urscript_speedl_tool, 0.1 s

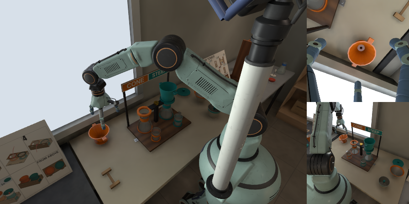R -253 632 646, 1 100 0, -78 0 -62, 136, tips 0 -76 147, 66 38 147, -66 38 147. Base. Camera 841, 0 64 77, 100 0 0

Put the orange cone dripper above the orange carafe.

speedl(in_tool([-0.095, 0.094, 0.200, 0.05, -0.06, -0.44]), a=5)
rq_move(11)
set_thumb([0.000, 0.000, 0.000])
set_index([0.000, 0.000, 0.000])
set_middle([0.000, 0.000, 0.000])
set_base([0.000, 0.000, 0.00])
